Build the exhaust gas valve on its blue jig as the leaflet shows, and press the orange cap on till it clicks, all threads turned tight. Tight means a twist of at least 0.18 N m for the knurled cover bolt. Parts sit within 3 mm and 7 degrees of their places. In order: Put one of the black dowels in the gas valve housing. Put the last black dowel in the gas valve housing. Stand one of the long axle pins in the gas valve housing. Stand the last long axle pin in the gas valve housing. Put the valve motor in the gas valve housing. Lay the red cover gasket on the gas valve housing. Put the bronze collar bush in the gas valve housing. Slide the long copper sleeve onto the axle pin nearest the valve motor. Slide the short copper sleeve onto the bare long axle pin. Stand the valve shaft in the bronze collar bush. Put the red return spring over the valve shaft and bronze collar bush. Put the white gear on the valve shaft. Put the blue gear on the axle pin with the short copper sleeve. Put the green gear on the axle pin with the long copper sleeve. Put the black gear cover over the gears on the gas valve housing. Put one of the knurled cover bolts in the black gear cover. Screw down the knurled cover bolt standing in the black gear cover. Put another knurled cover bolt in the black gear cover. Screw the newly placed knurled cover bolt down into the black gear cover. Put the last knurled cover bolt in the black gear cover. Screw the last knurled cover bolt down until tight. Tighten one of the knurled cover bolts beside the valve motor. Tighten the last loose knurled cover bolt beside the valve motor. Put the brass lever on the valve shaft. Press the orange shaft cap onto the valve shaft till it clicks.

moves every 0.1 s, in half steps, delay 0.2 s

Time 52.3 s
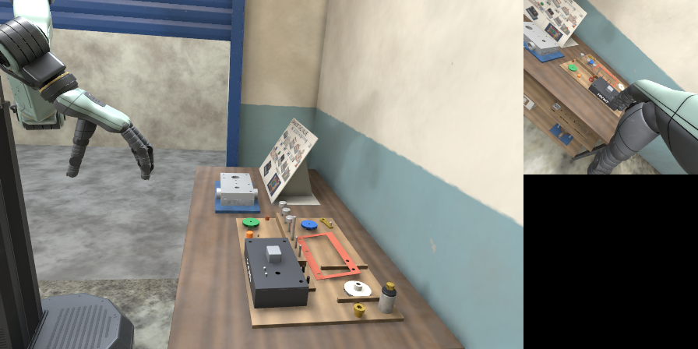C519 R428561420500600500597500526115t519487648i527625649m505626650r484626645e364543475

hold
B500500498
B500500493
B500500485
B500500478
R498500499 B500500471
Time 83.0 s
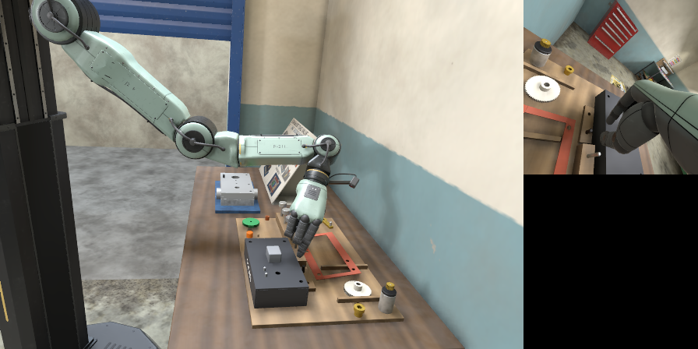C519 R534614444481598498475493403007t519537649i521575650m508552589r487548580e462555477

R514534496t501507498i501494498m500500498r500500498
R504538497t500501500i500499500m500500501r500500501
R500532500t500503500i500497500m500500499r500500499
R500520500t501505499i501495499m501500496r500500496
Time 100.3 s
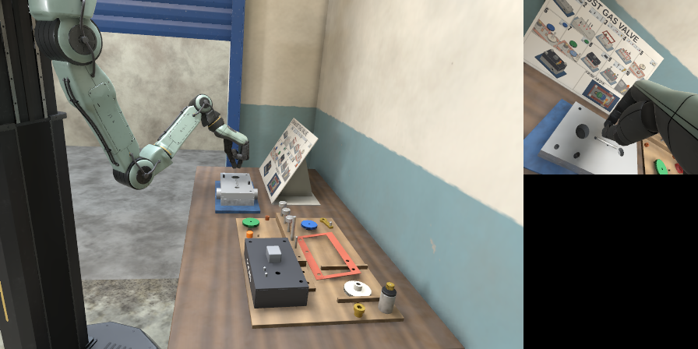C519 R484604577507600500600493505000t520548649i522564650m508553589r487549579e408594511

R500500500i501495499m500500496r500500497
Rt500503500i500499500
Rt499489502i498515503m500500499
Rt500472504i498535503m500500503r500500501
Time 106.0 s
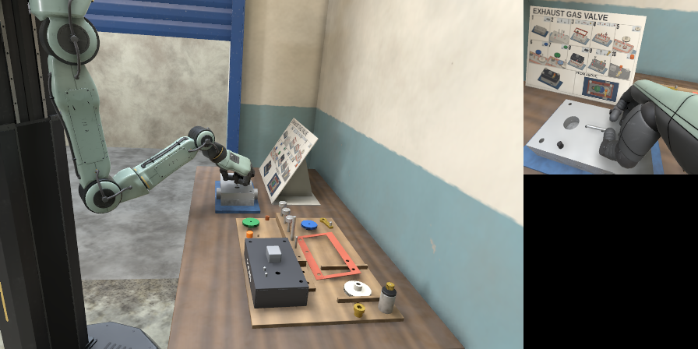C519 R486616563498587550600500505007t522537629i524573631m508552589r487548580e393601484

R500512500i500500499r499500500
R500510500t500501500i500501500m500500501r500500501
hold
hold
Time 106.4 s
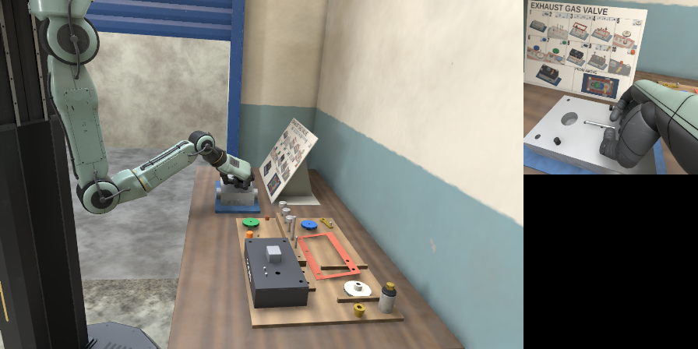C519 R486620563498587550600500505006t522538629i524573630m508552589r486548579e392602483

Rt500501500
hold
hold
R498498499
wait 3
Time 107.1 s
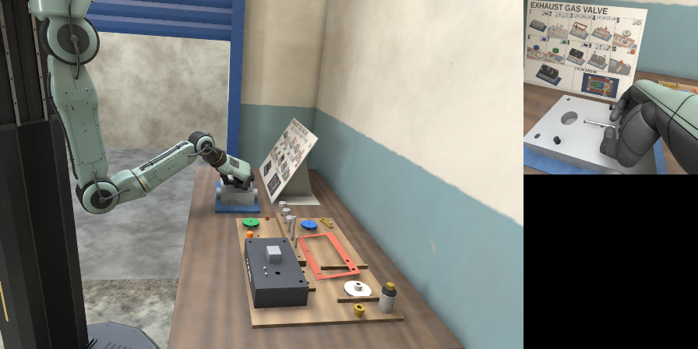C519 R486620563498587550600500505004t522539628i524573630m508552590r486548580e391602482

Rt500503500i500497500
Rt500504500i501496500
Rt500504500i501496500
Rt500503500i501496500
Rt500503500i500496500
Rt500503500i500496500
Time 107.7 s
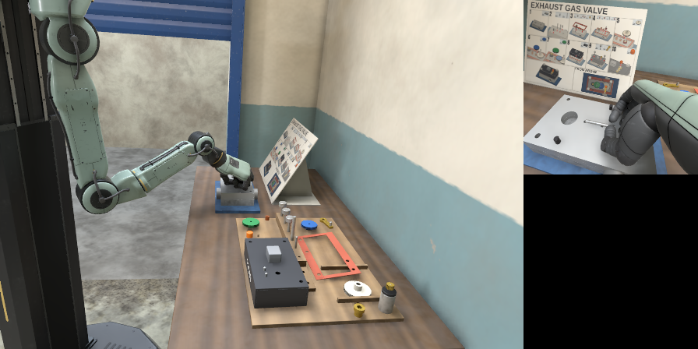C519 R486620563498587550600500505000t523543628i525570630m508552590r486548580e391602482

Rt500504500i500496500
Rt500504500i500496500
Rt500501499i500499499m500500499r500500499
R500502500t501503497i501497497m500500497r500500496
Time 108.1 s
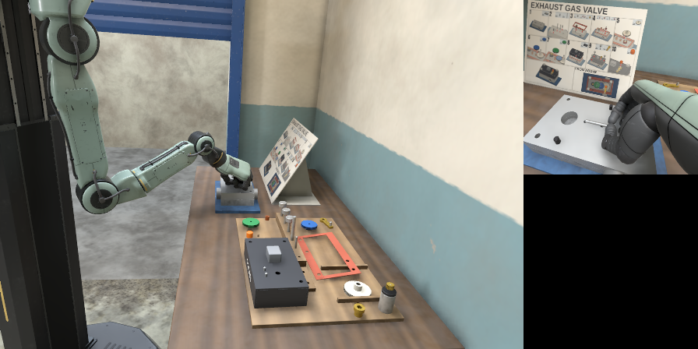C519 R486620563498587550600500505000t522546629i525566631m508552590r486548580e391602482

Ri501496497m500499496
Rt501505498i501495498m500500496r500500496
Rt500505498m500500496r500500497
R500494500m500500496r500500497
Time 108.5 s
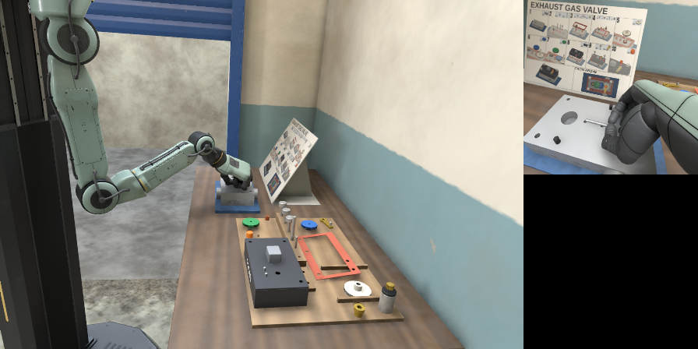C519 R486620563498587550600500505000t523545629i525565630m508552587r486548577e391602482

R500488500m500500496r500501497
R500484500m500500496r500501497
R500482500
R500486500m500500497r500501497
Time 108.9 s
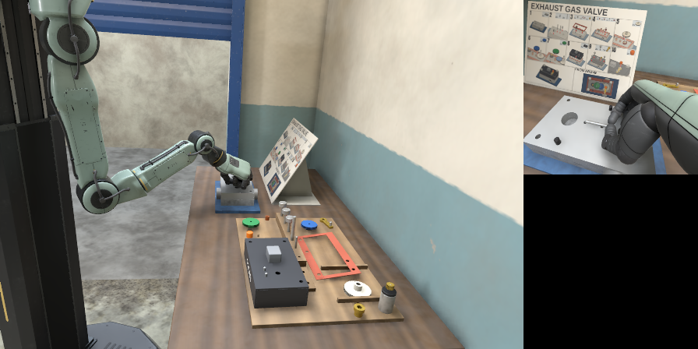C519 R486619563498587550600500505000t522545629i525565631m508552582r486549573e392602483

hold
R500498500m500501498r500501497
hold
hold
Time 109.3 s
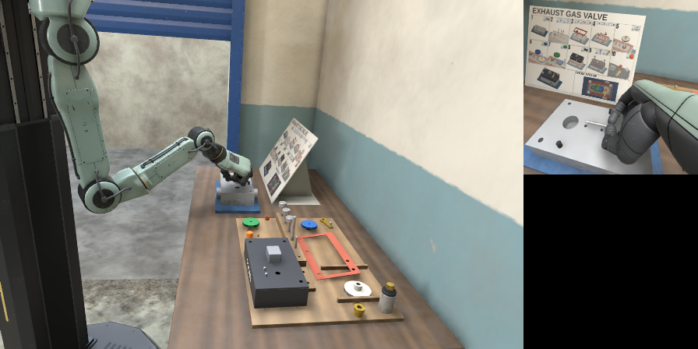C519 R486616563498587550600500505000t522545629i525565631m508552578r486550569e392601483

R500490500497500501500m500501499r500501499
R499472502494498499500
R499462506485496498500
R499464513472496496500
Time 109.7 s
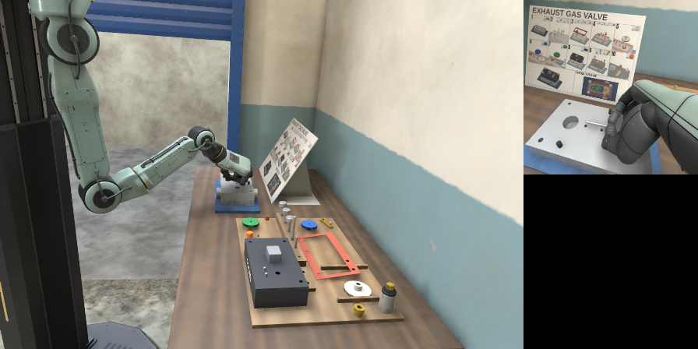C519 R486615563498587549600500505000t522545629i525565631m508553577r486551567e393601484

R500472516466494495500
R498478515463494496500
R498482515463494496500
R497484517464494494500
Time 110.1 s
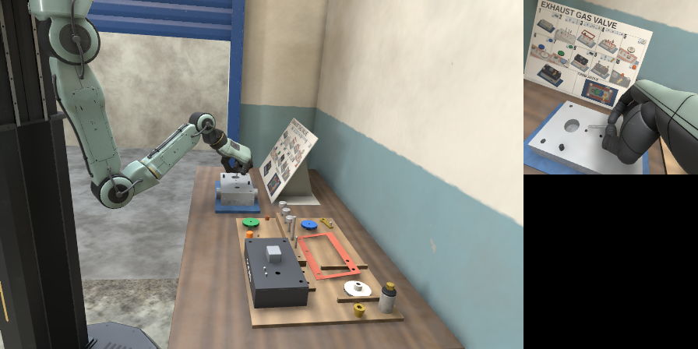C519 R486608564499594533600498508000t522545629i525565631m508554576r486552567e400600491

R497488517464494494500
R497490517464494494500
R498490515464494494500
R497490514464494491500
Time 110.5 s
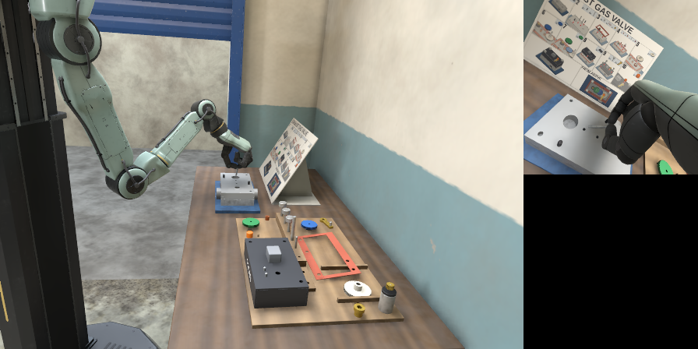C519 R486605567502600507599497513000t522545629i525565631m508554576r486552567e407597502

R496492516464494491500
R496492516465494492500
R498492515466496490500
R498492515466496490500
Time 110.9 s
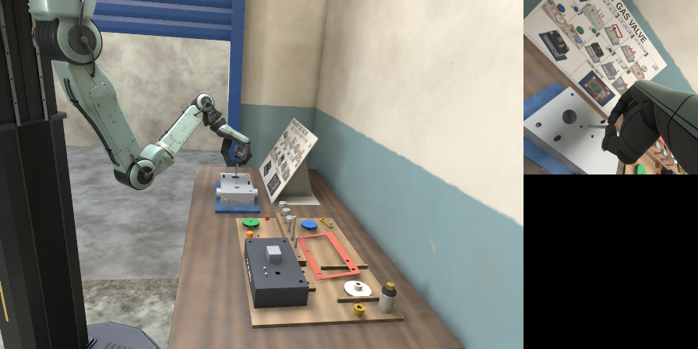C519 R486603569508598480598495518000t522545629i525565631m508554576r486552567e409593512

R497492514466496490500
R495494513467496489500
R497496514466496488500
R497496514466496488500
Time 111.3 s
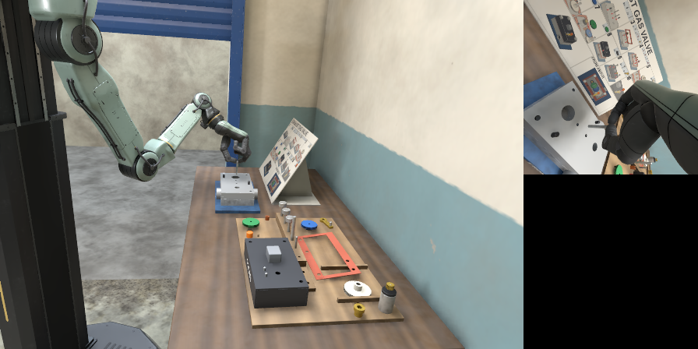C519 R485601571516588456597494523000t522545629i525565631m508554576r486552567e409590520

R497498514467496489500
R495500513467494489500
R498506512468496487500
R498512512470496488500
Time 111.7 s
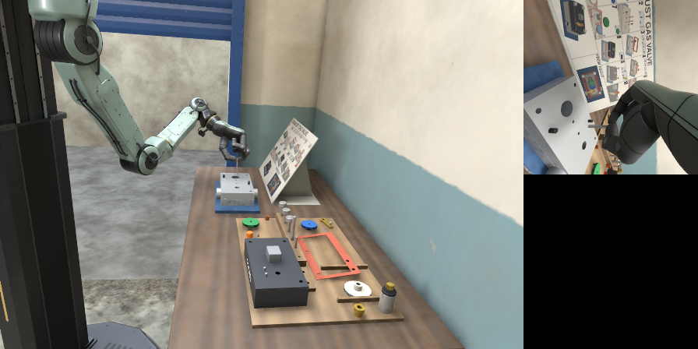C519 R485599573524572435596492527000t522545629i525565631m508554576r486552567e408587526

R498522508475496491500
R497530505485498494500
R499526502
hold
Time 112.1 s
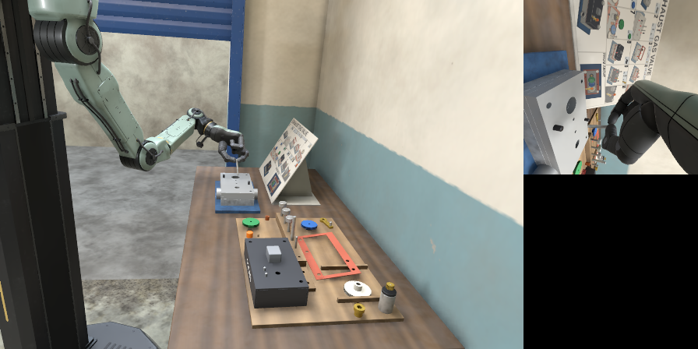C519 R485601575532554422594491532000t522545629i525565631m508554576r486552567e406585530

hold
hold
R501500498505500503500
R501500498509500505500
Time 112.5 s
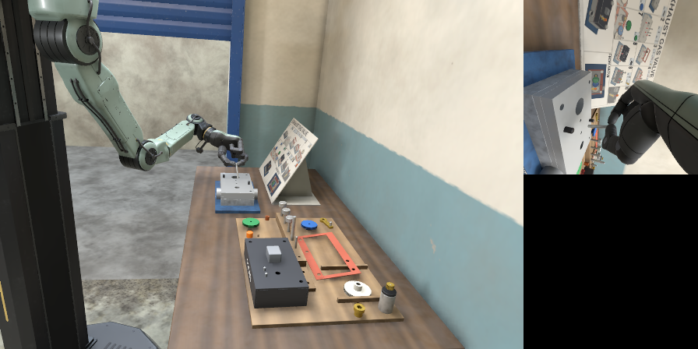C519 R485604575533551421594490532000t522545629i525565631m508554576r486552567e406585530

R501500498510500506500
R500500500510500506500
R500500500511500504500
R499500497511500504500
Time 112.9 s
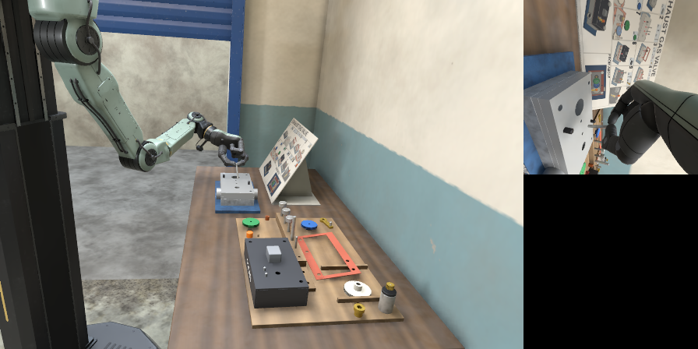C519 R485605575531557424594491532000t522545629i525565631m508554576r486552567e406586529

R499502497510500506500t502505497i500496498
R501500498510500506500
R503500499510500506500
R501500498510500506500
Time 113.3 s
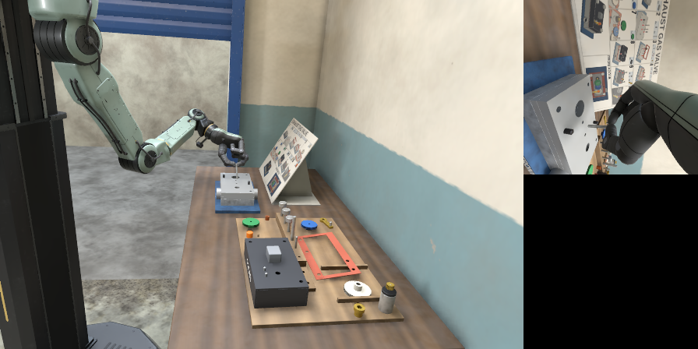C519 R485605575529564429595492531000t522545629i525565631m508554576r486552567e406587527

R500500500511500504500
R500500500511500504500t500504498i500497498r500500501
R501500498510500506500t500503499i500498499m500500502r500499503
R501500498510500506500m500499504r500499504
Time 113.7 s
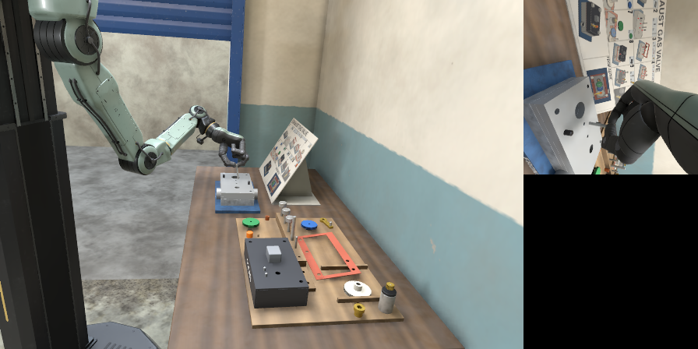C519 R485606575526571434595493531000t523545629i525565631m508554576r486552567e407587526

R501500498510500506500m500499504r500499504
R501500498509500505500m500499503
hold
hold
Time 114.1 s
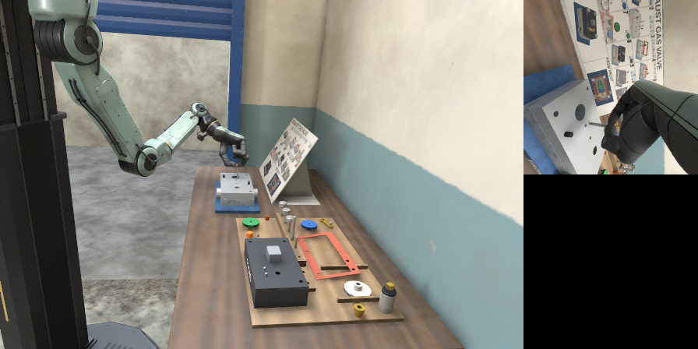C519 R485606575523577440595495531000t523546629i525565631m508553580r486551571e407588524

hold
R495502497
R489504496
R490508497
